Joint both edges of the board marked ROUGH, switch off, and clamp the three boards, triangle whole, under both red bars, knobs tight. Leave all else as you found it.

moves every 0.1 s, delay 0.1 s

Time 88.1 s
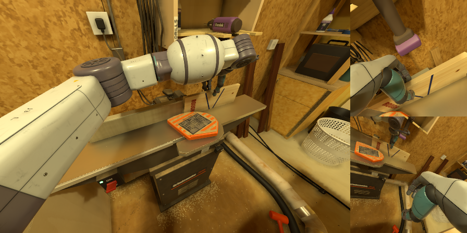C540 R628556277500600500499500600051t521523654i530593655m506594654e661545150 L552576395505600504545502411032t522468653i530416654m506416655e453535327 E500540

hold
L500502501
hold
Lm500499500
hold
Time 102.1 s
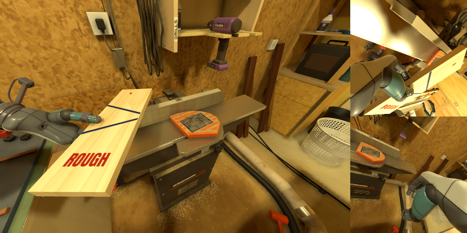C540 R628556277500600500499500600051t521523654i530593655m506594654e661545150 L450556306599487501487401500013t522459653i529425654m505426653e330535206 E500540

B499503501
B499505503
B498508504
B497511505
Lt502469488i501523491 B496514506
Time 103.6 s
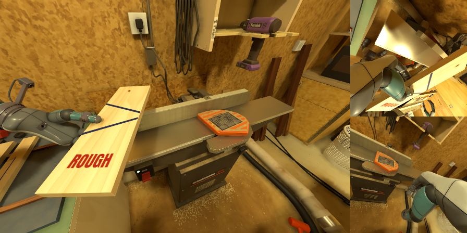C540 R628556277500600500499500600051t521523654i530593655m506594654e662545150 L450556306599487501487401500013t522459653i531426654m506426653e332535208 E500540

B491536516
B490537517
B490539518
B490540519
B490541519
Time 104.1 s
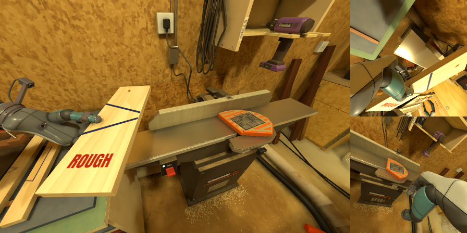C540 R628556277500600500499500600051t521523654i530593655m506594654e663545150 L450556306599487501487401500013t522459653i531426654m506426653e333535208 E500540

B489542519
B489542519
B489543519
B489543520
B489544520
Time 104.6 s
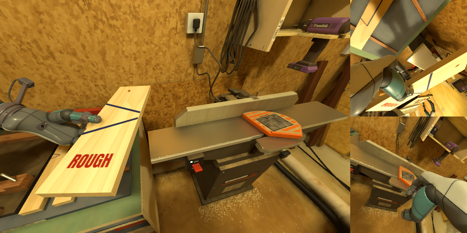C540 R628556277500600500499500600051t521523654i530593655m506594654e663545150 L450556306599487501487401500013t522459653i531426654m506426653e333535208 E500540

B489544520
B489544520
B488543520
B489543520
B489542520
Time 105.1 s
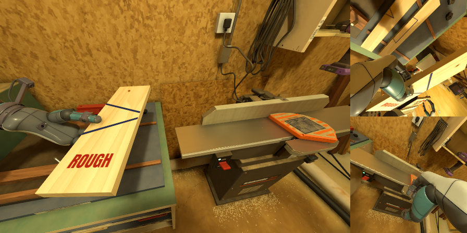C540 R628556277500600500499500600051t521523654i530593655m506594654e663545150 L450556306599486501486401500013t522459653i531426654m506426653e333535208 E500540

B489542520
B489541519
B490540518
B490539517
B491538517
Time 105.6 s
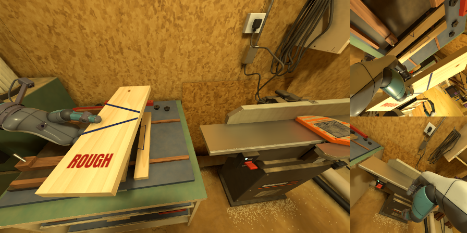C540 R628556277500600500499500600051t521523654i530593655m506594654e663545150 L450556306599486501486401500013t522459653i531426654m506426653e333535208 E500540

B491536517
B491535516
B491533515
B492532514
B493529514
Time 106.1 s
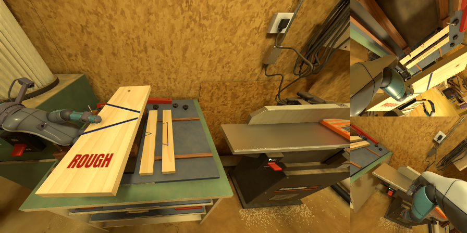C540 R628556277500600500499500600051t521523654i530593655m506594654e663545150 L450556306599486501486401500013t522459653i531426654m506426653e332535208 E500540

B493527513
B494525512
B494523511
B495521510
B495519508
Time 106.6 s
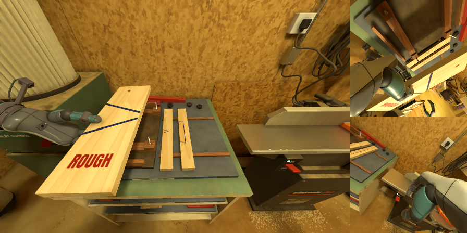C540 R628556277500600500499500600051t521523654i530593655m506594654e662545150 L450556306599486501486401500013t522459653i531426654m506426653e332535207 E500540

B496517507
B497514506
B498511505
B498508504
Lt503468487 B498506503
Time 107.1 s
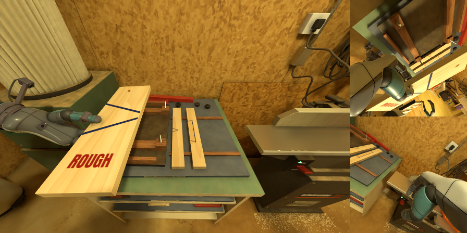C540 R628556277500600500499500600051t521523654i530593655m506594654e662545150 L450556306599486501486401500013t522459653i531426654m506426653e331535207 E500540

hold
hold
hold
hold
hold
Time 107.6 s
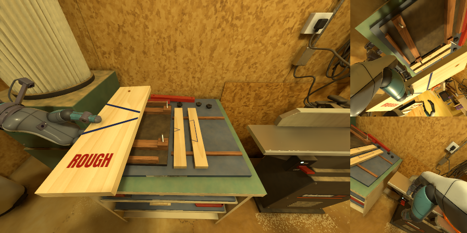C540 R628556277500600500499500600051t521523654i530593655m506594654e661545150 L450556306599487501487401500013t522459653i531426654m506426653e330535206 E500540

hold
hold
hold
hold
hold
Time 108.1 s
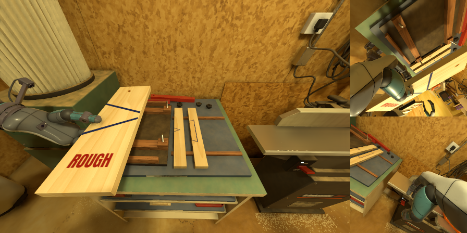C540 R628556277500600500499500600051t521523654i530593655m506594654e661545150 L450556306599486501486401500013t522459653i531426654m506426653e330535207 E500540

hold
hold
hold
hold
hold
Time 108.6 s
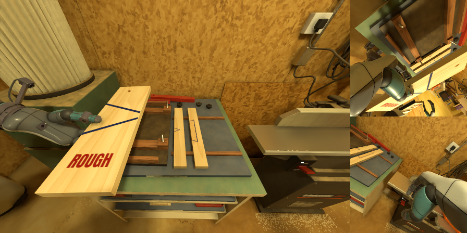C540 R628556277500600500499500600051t521523654i530593655m506594654e661545150 L450556306599486501486401500013t522459653i531426654m506426653e331535207 E500540

hold
hold
hold
hold
Li497523491m501509497
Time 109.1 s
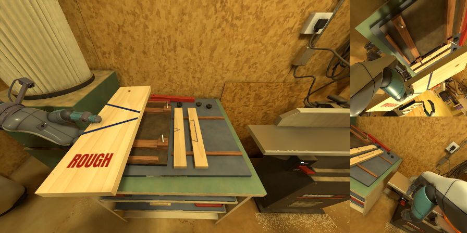C540 R628556277500600500499500600051t521523654i530593655m506594654e661545150 L450556306599486501486401500013t522459653i531426654m506426653e331535207 E500540

hold
hold
hold
Li502523491m501507497
hold
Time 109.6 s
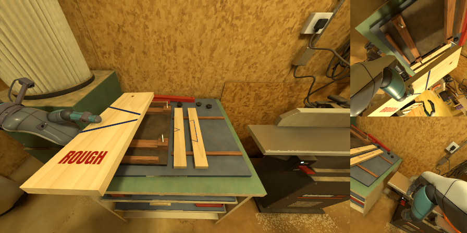C540 R628556277500600500499500600051t521523654i530593655m506594654e661545150 L450556306599487501487401500013t522459653i526425654m506427653e331535207 E500540

hold
hold
hold
hold
hold
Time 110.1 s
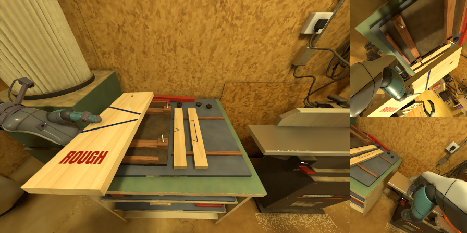C540 R628556277500600500499500600051t521523654i530593655m506594654e661545150 L450556306599486501486401500013t522459653i527425654m507427653e331535207 E500540

hold
R507523507503502500500
R513546515506504500500e489509481 L501499500
R517561518508505499500e486510478 L502499499t501468487m500506497
R517561518509504499500e488512483 L504499499e500500500
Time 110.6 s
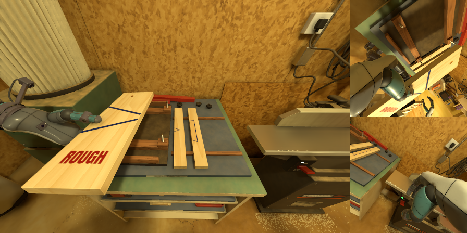C540 R632570282500600506504494600051t521523654i530593655m506594654e658546145 L450555306599487501487401500013t522459653i527425654m507427653e331535207 E500540

R517561518509504499500e491512487 L504499499501500500500
R516559519510505499500e493513491 L504498500502499500500
R516561518509505499500e495516496 L505500499e500501499
R516560517509505499500e496522499 L506500498502499499500e499502500
R514554516508504499500e497524500 L508498498
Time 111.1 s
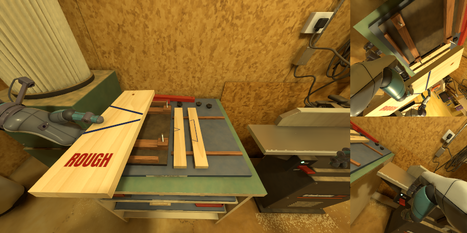C540 R639597291502598518510482598051t521523654i530593655m506594654e656551142 L452555305599487502487401499013t521459653i527425654m507426653e331535207 E500540

R511549513507503499500e497524502 L509499498502500500500
R507540509e498521503 L509498498502499500500
R504534505502501499500e499515504 L509498498503499500500
R501525503e500510503 L510499498503499500500
R500519501e499509502 L511499498503499500500
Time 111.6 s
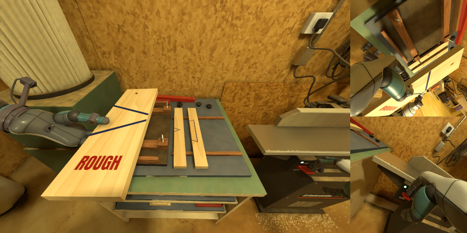C540 R643619296503597525514475596051t521523654i530593655m506594654e655561144 L456555304599488503488401495013t521459653i527425654m507426653e330535208 E500540

R500515500 L511499498502499500500
R500514499 L510498497502499500500
R500512500 L510498497503499500500
R500510500m500499500 L509499498
R500506500 L508499499502499499500
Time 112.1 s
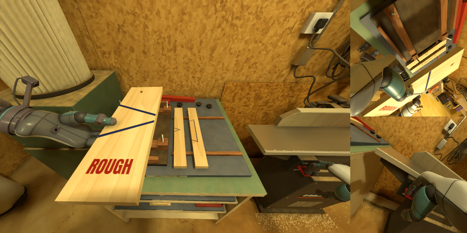C540 R643625297504597526514474596051t521523654i530593655m506594654e655564145 L462555303599489504489401490013t521459653i527425654m507426653e330536210 E500540

L506499499502499500500
L506499498
R501496498 L505498498
R501487494 L504499499501500499500
R500477490e495488488 L503499500
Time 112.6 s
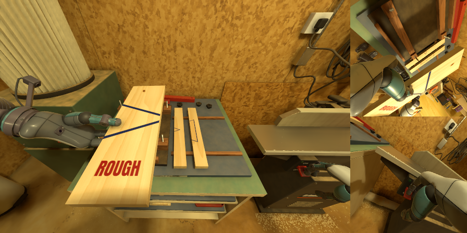C540 R643625296504597525514474596050t521523654i530593655m506593654e654564145 L465555303599489505490401488013t521459653i527425654m507426653e330536211 E500540

R499467486e492486483 L502499499501499500500
R499463485e491484481 L501499499
R500474488e494486489
Re498493496
R500500500
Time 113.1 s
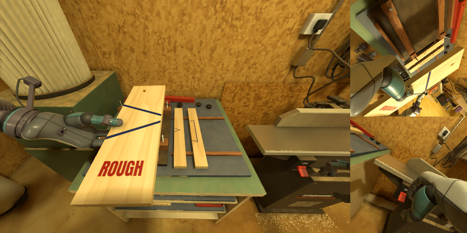C540 R643612290504597526514474596050t521523654i530593655m506593654e651558138 L465555303599489505490401487013t521459653i527425654m507426653e331536212 E500540

Lt502469487i503524490
hold
hold
hold
L501499499i497521491m499511496
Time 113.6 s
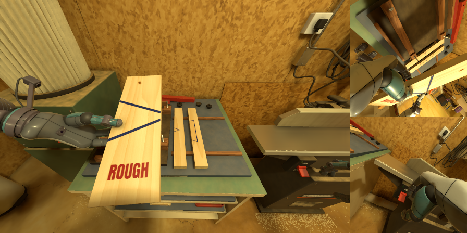C540 R643612290504597525514474596050t521523654i530593655m506593654e651558138 L465555303599489505490401487013t520459653i532427654m507424654e331536211 E500540

hold
hold
hold
R499492502500497500500
R497481505499494499500t500497500i500503500m500504500
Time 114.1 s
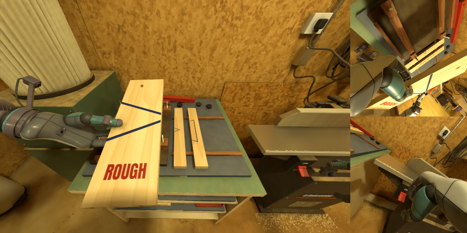C540 R643612290504597525514474596050t521523654i530593655m506593654e651557138 L465555303599489505490401487013t520459652i529426654m506425654e331536211 E500540

R494462510498489499500t500493500i500507500m500507500e514469512 Le500500499
R490448514498484498500t500490500i500510500m500510500e517467518 Le500501499
R486438517497481498500t500489500i500511500m500511500e519471525 Lt504469487i500522491
R482436519497479498500t500489500i500511500m500511500e521482531 Le500500500
R473437522497478498500t501488500i500511500m500511500e524492540
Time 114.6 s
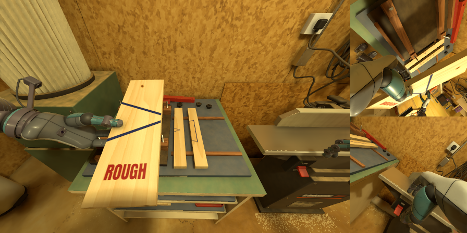C540 R638590296501597523490478597073t521512654i530605655m506605654e658546145 L466556303599489505490401487013t520459653i530426654m506425654e331537212 E500540

R464443524497478498500t501488500i500511500m500511500e526496551 Le500504501
R453447527497478498500t500488500i500511500m500511500e528495561
R444456528496478498500t500489500i500511500m500511500e527493573
R438458530497478497500t500490499i500510499m500511500e525490581
R435465530496479497500t500490497i500510498m500511499e521489587 Lt505469487i498522491
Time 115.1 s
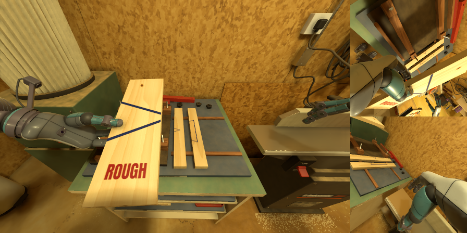C540 R617563308498598517454484587109t521493654i530623655m505622655e670541171 L465555303599490505490401487013t520459653i531426654m506425654e330536211 E500540

R434465530497479498500t500489496i500510496m500511497e515488590
R434468529497480499500t500489494i500510494m500511495
R433469527497480498500t500488494i500513493m500511494
R432470525497480498500t497491494i500509493m500510494
R430474521497479498500t500494496i500507495e485482590
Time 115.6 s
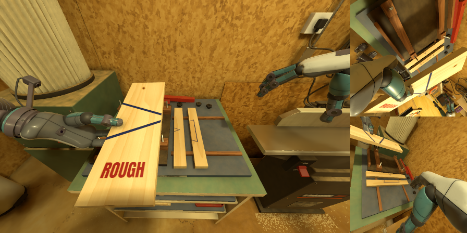C540 R583546322498599511425491566119t521477647i530640648m505639649e676534216 L466555303599490505490401487013t521459653i529426654m506425654e330537211 E500540

R430479516497480498500e479480584
R433484509498484498500e477482572
R438489504499487499500e476484560
R441494499499489500500
R442497495499489500500
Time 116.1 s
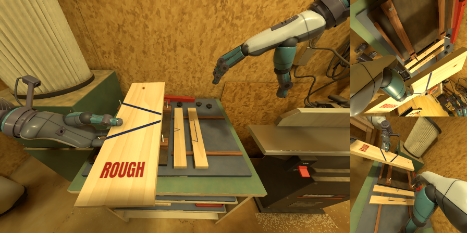C540 R547537327499600506408497540119t521473644i530644645m505644646e663524261 L466555303599489505490401487013t521459653i529426654m506426654e331536211 E500540

R441500492498490500500
R441502491498490499500e470488546
R441503489499490499500e468488544
R442503488499490499500e464487543
R442503488499490500500e462490542
